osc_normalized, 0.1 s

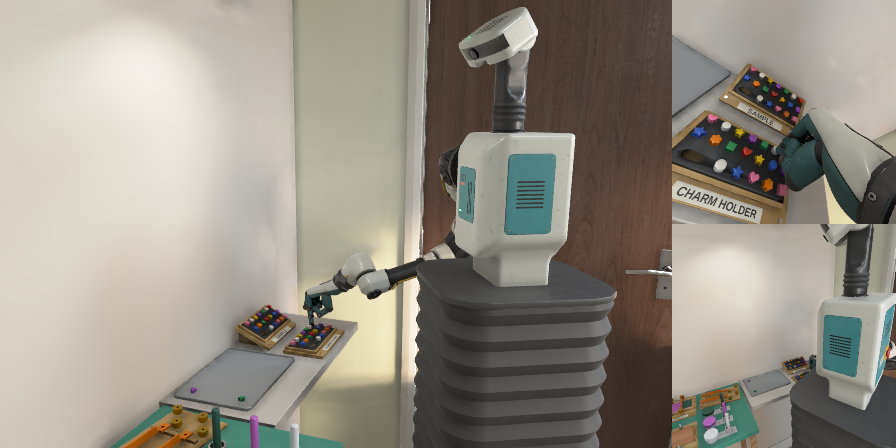R 363 -440 869, 21 -2 -98, 86 -48 19, 0, tips 21 44 80, 17 48 125, 6 44 75, -10 40 66, -22 39 59. Base. Camera 451 1013 1445, -11 -98 -19, -99 11 0

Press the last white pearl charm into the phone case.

[0.000, -0.004, -0.015, 0.000, 0.000, 0.000, 1.00, 0.000, 0.000, 0.000, 0.000, 0.000, 0.000, 0.000, 0.000, 0.000, 0.000, 0.000, 0.000, 0.000, 0.000, 0.000, 0.000, 0.000, 0.000]
